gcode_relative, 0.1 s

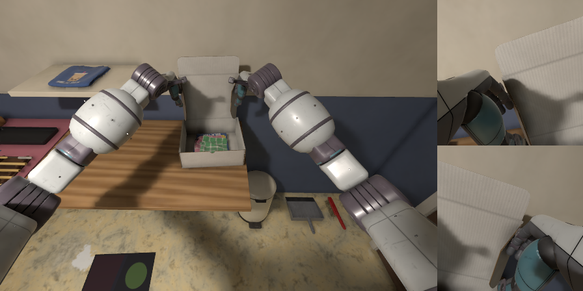R 943 -86 1070, 34 25 -91, 94 -13 32, 50, tips 22 23 153, 30 93 155, 6 94 154. L 931 172 1075, 37 -20 -91, -92 -23 -32, 51, tips 22 -22 153, 29 -94 155, 6 -94 154. Base. Head 0 43. Camera 165 0 1504, 73 0 -68, 0 -100 0

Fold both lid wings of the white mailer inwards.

T1 G91 G1 X1.1 Y2.6 Z0.2 A0.0 B0.0 C0.3 S49.3
T2 G91 G1 X1.5 Y-0.9 Z0.0 A0.0 B0.0 C-0.6 S50.0
